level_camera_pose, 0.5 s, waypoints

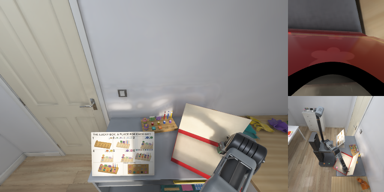R 624 778 413, 4 98 17, 97 0 -25, 44. Base. Camera 808, 0 53 85, 100 0 0
R656694353504598517597500475044 B500500500

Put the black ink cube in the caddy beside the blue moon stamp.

R656694353504598517597500475039
